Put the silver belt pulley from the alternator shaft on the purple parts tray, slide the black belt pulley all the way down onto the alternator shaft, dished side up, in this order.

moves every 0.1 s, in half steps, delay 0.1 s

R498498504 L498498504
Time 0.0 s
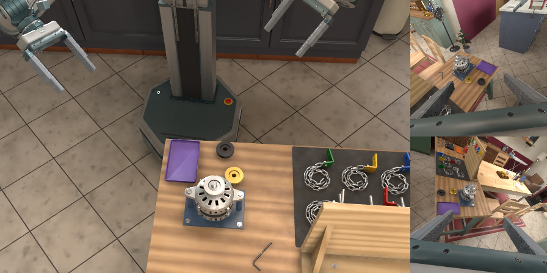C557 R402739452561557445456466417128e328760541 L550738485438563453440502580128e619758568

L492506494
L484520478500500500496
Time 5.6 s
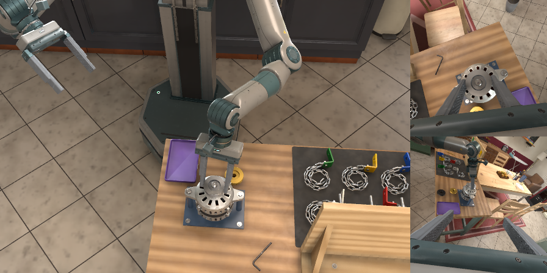C557 R401739452561557445456466417128e327760541 L498800395489593464405500530064e553759487

L501484503500500500490
L501470503
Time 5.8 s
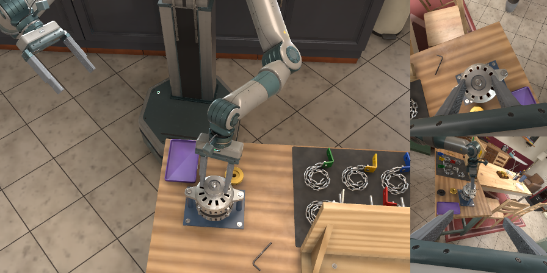C557 R401739452561557445456466417128e327760541 L498800395489593464405500530064e553759487

L501456503e491484490
L501446503e491482490
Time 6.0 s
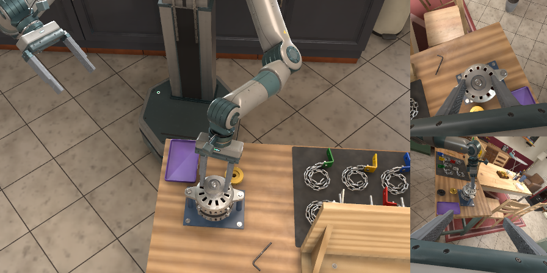C557 R401739452561557445456466417128e327760541 L498798395489593465405500530064e553758487

L501436503
L499428506
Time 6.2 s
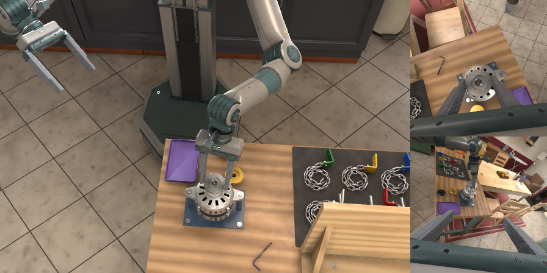C557 R401739452561557445456466417128e327760541 L498794395489593465405500530064e553757486

L489434521500506500500
L475452542500512500500
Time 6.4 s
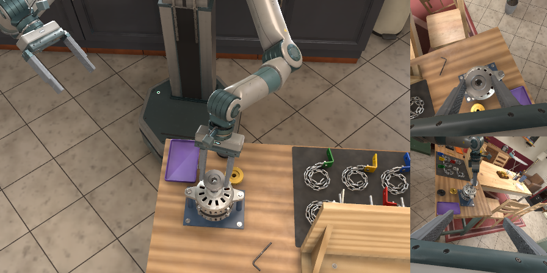C557 R401739452561557445456466417128e327760541 L498788396489593464405500530064e553755485

L456484570500520500500
L442512593500526500500
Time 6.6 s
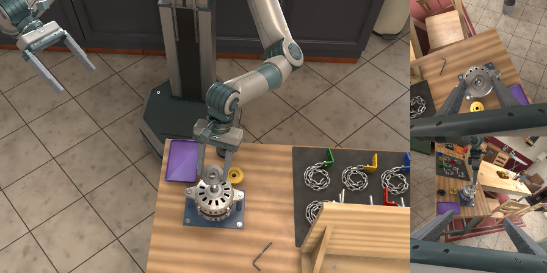C557 R401739452561557445456466417128e327760541 L496785399488593465406500534064e554753485

L436540607500528500500
L432558610500530500500
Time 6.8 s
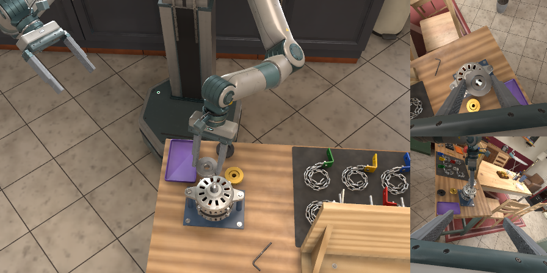C557 R401739452561557445456466417128e327760541 L491786406486593465408501540064e555755486

L435574605502534501500
L440586598502536501500
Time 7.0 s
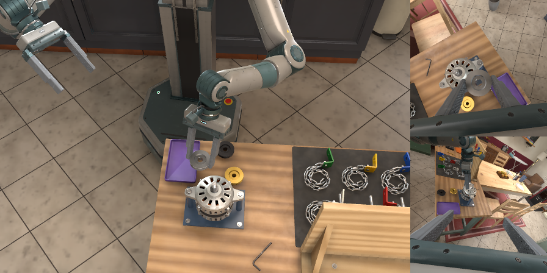C557 R401739452561557445456466417128e327760541 L486791415483593466412501547064e557760489

L445598592502538501500e506566542
L449604587501536503500
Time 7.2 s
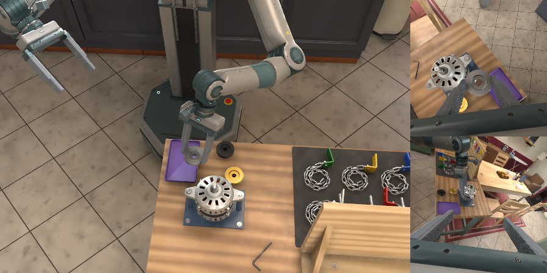C557 R401739452561557445456466417128e327760541 L481798422480593469417501556064e558764491

L451608581501534503500
L453608578500534500500
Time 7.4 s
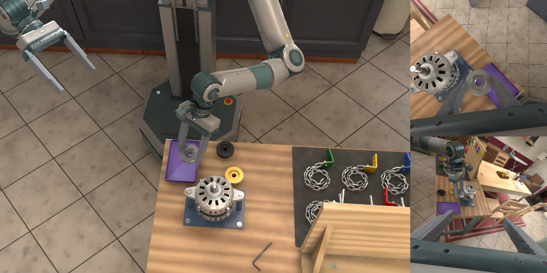C557 R401739452561557445456466417128e327760541 L477807429476593471423500564064e558770495

L459606569500530500500
L465598559500526500500
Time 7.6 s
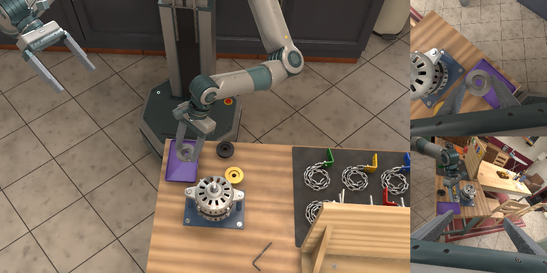C557 R401739452561557445456466417128e327760541 L473816435474593473429500571064e559774499

L478584541
L488566523
